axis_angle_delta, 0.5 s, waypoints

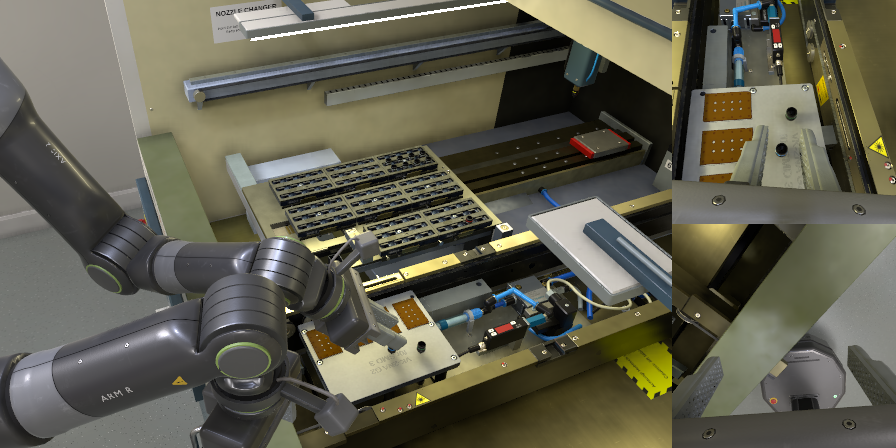R 596 65 1034, 0 0 -100, 0 -100 0, 110. L 657 329 972, 58 41 -71, 58 -82 0, 27. Camera 780 -203 1618, -28 71 -64, 93 38 1

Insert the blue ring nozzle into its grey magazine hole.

right rotation: 0.60 -0.78 0.15 0.1
left position: 0.2 0.2 -2.3; rotation: -0.70 -0.34 -0.63 0.1
